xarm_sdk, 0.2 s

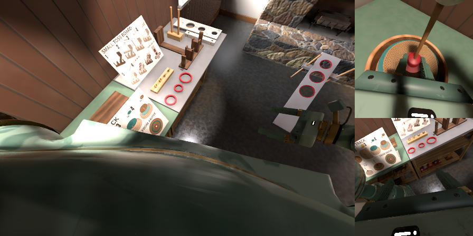R 319 -282 333, 36 73 -58, 87 -49 -7, 110. L -296 515 100, -8 80 -60, 100 9 -1, 31. Base. Camera 80 10 737, 39 9 -92, 22 -97 0
right.set_servo_cartesian([319.3, -282.2, 332.5, -172.9, -54.5, 54.9])
right.set_gripper_position(850)
left.set_servo_cartesian([-296.1, 515.4, 100.1, -179.3, -53.3, 94.7])
left.set_gripper_position(238)
base.move(0.0, 0.0, 0.0)

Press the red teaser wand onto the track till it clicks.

right.set_servo_cartesian([317.7, -279.6, 333.8, -173.2, -54.4, 55.1])
left.set_servo_cartesian([-296.0, 515.7, 89.0, -179.4, -52.1, 95.2])
left.set_gripper_position(160)
base.move(0.1, -0.1, 0.0)
